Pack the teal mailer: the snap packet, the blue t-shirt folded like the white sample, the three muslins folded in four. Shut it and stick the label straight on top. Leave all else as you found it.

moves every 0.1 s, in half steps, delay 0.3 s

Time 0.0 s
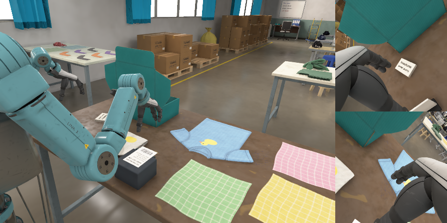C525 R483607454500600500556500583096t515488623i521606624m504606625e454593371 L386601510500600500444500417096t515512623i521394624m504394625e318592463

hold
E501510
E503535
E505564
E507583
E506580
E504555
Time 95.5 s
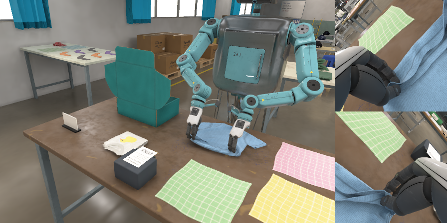C525 R533638483500600500452500412000t517542623i522557625m503553624e528573574 L578645470497600495551505586000t516457621i521444624m504444624e663582499

R500498500 L501494497m500502499
R497496499500502500500 L499482488502498499500
R496494498500504500500 L498470479503496498500t501492497i499508497
R496492498500504500500 L499466477505496497500
R496492498 L499466477505494497500m500501500
R496492498500504500500 L499466477503494498500
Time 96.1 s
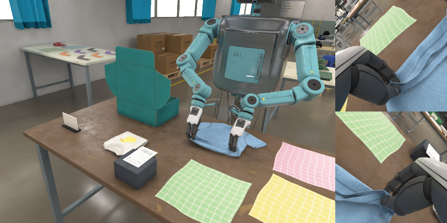C525 R533638483500600500451500413000t517542623i522557625m503553624e528573574 L578643468498600496550504586000t516457622i521444624m504445623e663581498

R493492497500506500500 L496470473503494498500
R487492492500510500500 L494478463502490499500
R481494489500512500500 L489486455500488500500
R478494486500514500500 L489488452500486500500
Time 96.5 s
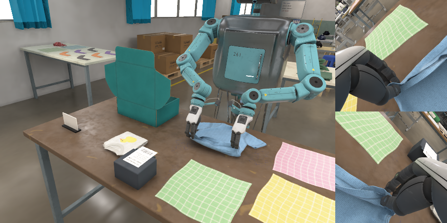C525 R532636483500600500449500414000t517542623i522557625m503553624e528573574 L577636463500600499547501588000t515457622i521444624m504445623e662578495

R480496485500512500500 L489492455500488500500
R483502485500510500500 L489502462500490500500e473486496
R487506487498508501500 L489512469
R487508487498508501500 L490516471498496501500
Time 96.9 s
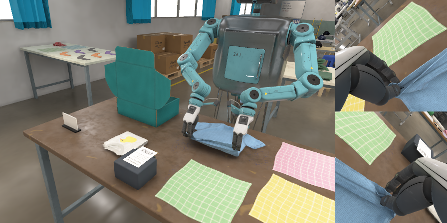C525 R528635480500600500441500419000t517542623i522557625m503553624e529571572 L575632454500600500539500592000t515457622i521444624m504446623e657575494

R487508487501508502500 L489516473498496501500
R488508486500508500500 L490514471500494500500
R489506488500508500500i497474487 L490512475
hold
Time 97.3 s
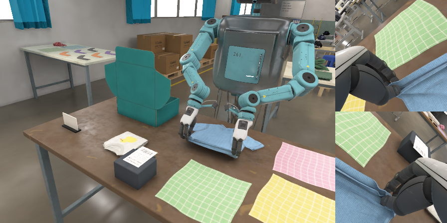C525 R525636477500600500436500423000t517542623i522557625m503553624e532570568 L573635447500600500535500594000t515457622i521444624m504446623e651573494

R497500499
Rt503535480 L502500499
hold
hold
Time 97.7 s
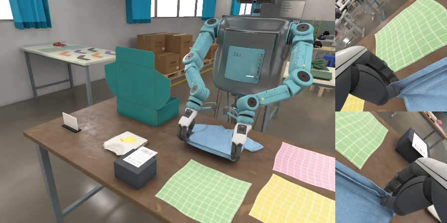C525 R524637475500600500433500426000t517541623i522557625m503553624e536569564 L571637444500600501533499595000t515457622i521445624m504446623e645572495

hold
Rm502489494
R500502500 L500502500
R496510498498498501500 L498508497498504501500
R494518494497494502500 L496516493497508502500
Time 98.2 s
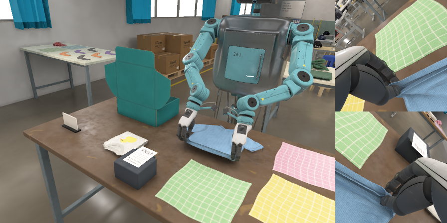C525 R524637475500600500433500426000t517542623i522557625m503553624e536569565 L571637443500600500533500594000t515457622i521445624m504446623e645572495

R493522493497494502500 L496522491494510502500
R494522492495494503500 L496524491494510502500
R494522492495494503500 L496524491497512502500
R493520493498494504500t503534481m498489494 L494520492497510502500
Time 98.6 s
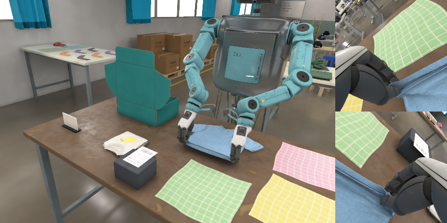C525 R523640475499600498435498424000t518542623i522557626m507553624e537569564 L571639443499600499536502593000t515457622i521445624m504446623e645572495

R495512496t501524488i498482491m498495496 L497512495497506502500t501498499i500503499m500497500
R496504498498498501500t498501498i499499498m498507500 Lt500510502i500493501m500490502
Rt497485501i499511500m499515501 Lt500517502i500487501m500486501
Rt497481501i499513500m499516501 Lt499518502i500486501m500489501
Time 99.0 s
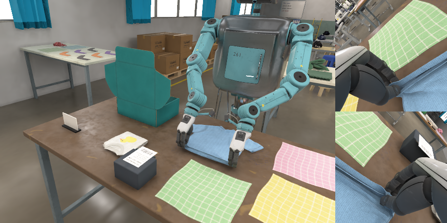C525 R522644473497600496438495421000t518542623i522557626m505553624e541569562 L569644441497600496543505590000t515457622i521445624m504445624e643573496

Rt498481502i500513501 Lt499515501
Rt500492501i500505500m500504500 Lt500506500i500497500
Lt500501500
Rt500501500i500499500 L497500499
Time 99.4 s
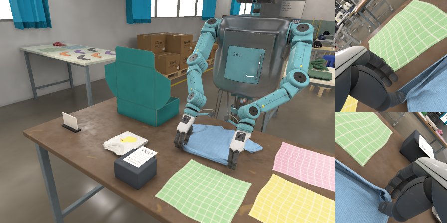C525 R521644473497600495439495421024t515528624i521567625m504568625e541569562 L570644440497600495543506590026t515473624i521432625m504432625e643573497

R494498492492494506500t500501500 L491500494492504506500
R489498483483490514500t500501500 L482498488482508510500
R487500480480486516500 L480500485477510513500
R487500480480486516500 L478498486476510514500
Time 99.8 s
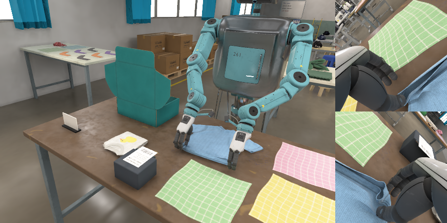C525 R521644473497600495439494421031t515524624i521570625m504570625e541569562 L569644440496600495544506590030t515476624i521431625m504431625e643573497

R485500481478490517500 L482498483476508514500
R486498483476494518500 L486498483476508514500
R487498485480496516500 L489498483477508513500
R490494485480496513500 L490498485479506512500
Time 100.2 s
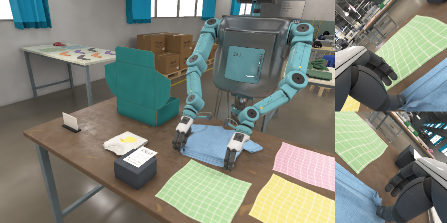C525 R518644468486597479449475418030t515524624i521569625m504570625e542571563 L564643436486597479548525584030t515476624i521431625m504431625e643575498

R493494490483498511500t500497500i500503500m500503500e533498488 L492498488482506510500t500503500i500497500m500496500
R499490498493498504500t500492500i500508500m500507500e491514516 L501486494491506504500t500507500i500493500m500492500
R502478506503498501500i500507500e450524541 L512472497499506496500
R497464509506500498500t500495500e439520546 L517468500504506492500
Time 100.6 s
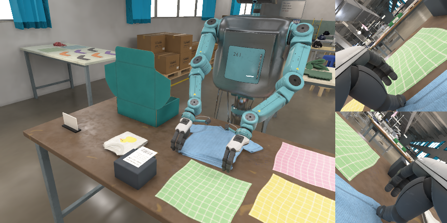C525 R515642464476591465455458421030t515524624i521569625m504570625e547572562 L562643433477591465549542576030t515476624i521431625m504431625e641577502

R503462512508498494500 L517464503507506493500
R506454515510498493500 L524454503509508492500
R510446522513496494500 L531446506509510489500
R522448540514490493500 L538454520509512489500e566462458
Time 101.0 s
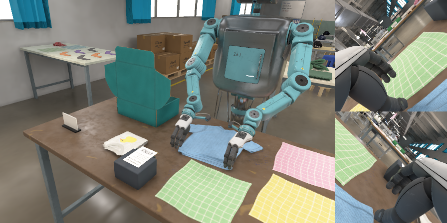C525 R515637465477591466455459421044t515517624i521577625m504577625e541575567 L564637432477591466553541574044t515483624i521424625m504423625e647577498

R535456559515484494500 L545466535509514489500
R540464567514482495500e440490558 L550472538509514489500
R542464568514480495500 L550472538508514490500
R540462567515480494500 L549472540509514492500
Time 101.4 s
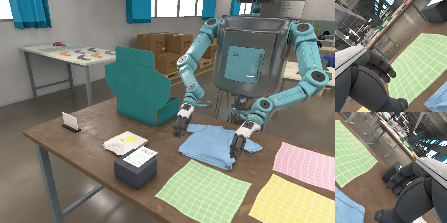C525 R519627472483595474458469415045t515517624i521577625m504577625e529575576 L571628436482595473562532572044t515483624i521424625m504423625e659571490

R540462567515482494500 L549472540509514492500
R539462565514482495500 L547472538508514490500
R539462565514482495500 L547472538508514490500
R539462565515482494500 L549470537509514492500
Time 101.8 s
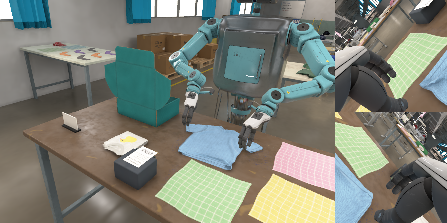C525 R527619487489598482470479407045t515517624i521577625m504577625e517572587 L582622445486597480571524566044t515483624i521424625m504423625e674564486

R536464557513484494500e472474523 L544474533509512492500
R521478534508490497500 L525484519
R507494510 L507496507
hold
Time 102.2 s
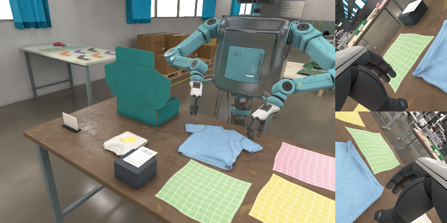C525 R536611502494599491482490402045t515517624i521577625m504577625e510569595 L592616453491599487579515560044t515483624i521424625m504423625e686558484

hold
hold
L500500500500502500500
R500504500e504514502 L499506498
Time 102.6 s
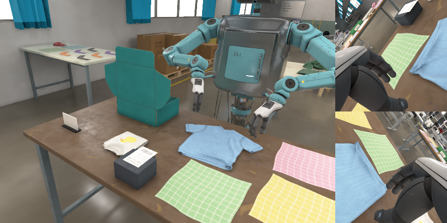C525 R538610505495600493485492401045t515517624i521577625m504577625e508566597 L594615455492599488580513559044t515483624i521424625m504423625e689555484

R500518500e511542505 L499518498e502536506
R500536500e516568506 L500536500e503568512
R499550498502500499500e519580504 L500550500e503582515
R501554497e519580504 L500554500e500580514
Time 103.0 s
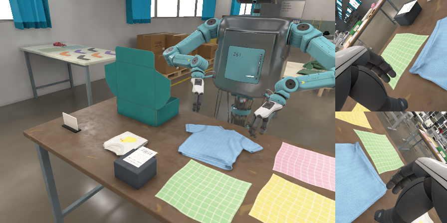C525 R538610505495600493485492402045t515517624i521577625m504577625e508567597 L594615454492599488580513558044t515483624i521424625m504423625e689556484

R500548500e514570503 L500548500e500570510
R500542500e509564503 L500542500e500562507
R500538500e508562502 L500538500e499560506
R500540500e511564502 L500540500e500564507
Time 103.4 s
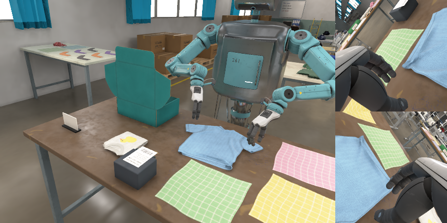C525 R538621505496600494485493401045t515517624i521577625m504577625e512583598 L594626455492599489580513558044t515483624i521424625m504423625e689571487

R500538500e513566501 L500540500e498566508
R500528500e512564497 L500528500e499562506
R500512500498500501500e512544497 Le497544507
Re509520499
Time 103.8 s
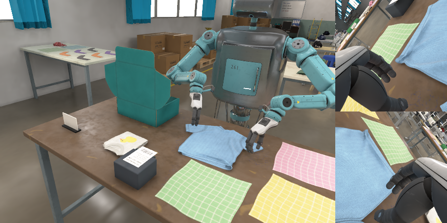C525 R538630505495600493485493401045t515517624i521577625m504577625e515596598 L595635455492599489580513558044t515483624i521424625m504423625e689585488

hold
hold
R500502500
R504500499t500504500i500498500m500498500 Lt500497500i500502500m500502500
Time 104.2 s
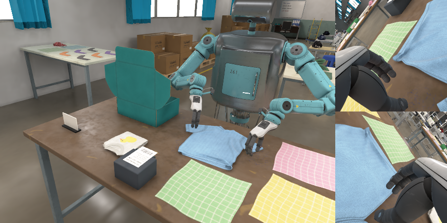C525 R538632505495600492485492402045t515517624i521577625m504577625e517606597 L595637454492599488580513558044t515483624i521424625m504423625e689594490

R524498493502490499500t500506500i500495500m500495500 L491502497500512500500t500495500i500505500m500504500
R548494482502482499500 L481502489499526498500m500504500
R559492477503478501500i500495500m500496500 L475500485498532497500t500496500i500504500m500504500
R563492479504476499500t501508498i500495499 L475500485498534497500t500501500i500499500m500499500
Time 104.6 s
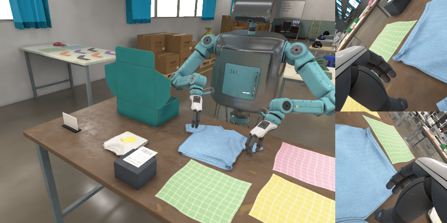C525 R539632505495600493485492401042t515519625i521576625m504576625e517606597 L594637455492599489581513557042t515482624i521424625m504424625e689594490

R563492479503476498500t500501500i500499500 L477500487499534498500t500496500i500502500m500501500
R565492478503476498500t500506499i500496500m500498500 L477500487499534498500t500499500i500501500m500501500
R565490478502476499500t500497501i500501501m500499501 L475500485499534498500t500498500m500501500
R563492479502476499500i500501500 L475500485498534497500t501493498i500505499m500503499
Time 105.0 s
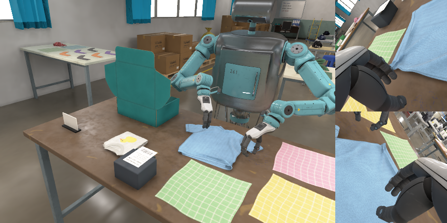C525 R551630500497600495502495400030t515526624i521569625m504571625e520606590 L589637452492599489592512536036t515479624i521428625m504427625e686591486

R562492477502476499500 L477500487498534497500t500501500i500499500m500499500
R562492477503476498500t500498500 L477500487499534498500t500495500i500503500m500501500
R563490479503476498500m500500499 L475500485499534498500t499502501i500499501m500500501
R563490479502478499500 L474500486498534497500t500498500i500501500m500501500
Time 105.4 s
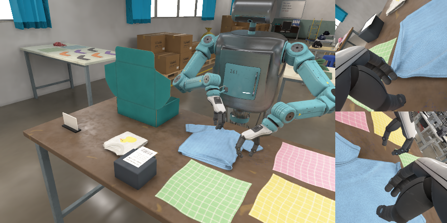C525 R565628496498600496519496402031t515524624i521570625m504570626e525605581 L584637449491599490599510512028t516474623i521432625m504429625e679588483

R563492479503478501500 L475500488498534497500t500502500i500499500m500502500
R562492477504476499500 L477500487498534497500t500502500
R562492477503476498500 L475500485496534498500
R562494477502478499500 L475500488496534498500
